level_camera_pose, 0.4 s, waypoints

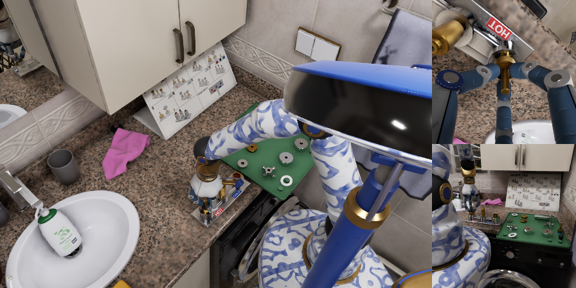R -17 994 588, -2 100 -1, -55 -2 -83, 13, tips 0 -14 146, 13 7 146, -13 7 146. Base. Camera 1071, 1 77 64, 100 -1 0
R496749397498600499445498417013t500500500i500500500m500500500 B500500500

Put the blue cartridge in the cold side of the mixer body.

R496747397498600499445498417018t500498500i502501500m498501500
